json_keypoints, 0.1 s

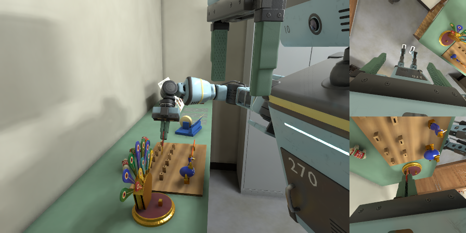R 377 -502 177, 21 55 -81, -93 36 0, 3. L 365 94 486, 0 0 -100, 0 -100 0, 110. Base. Camera 503 379 525, -18 -94 -28, -98 20 -1
{"right": {"points": [351.4, -567.7, 274.0, 387.3, -506.2, 176.7, 365.9, -498.0, 176.7]}, "left": {"points": [365.2, 94.4, 606.0, 365.5, 29.3, 486.1, 365.2, 159.3, 485.9]}, "base": [0.0, 0.0, 0.000]}

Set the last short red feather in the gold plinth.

{"right": {"points": [366.3, -526.3, 265.2, 406.6, -451.4, 180.0, 388.0, -444.0, 180.0]}, "left": {"points": [365.1, 94.5, 606.0, 365.4, 29.4, 486.1, 365.1, 159.4, 485.9]}}
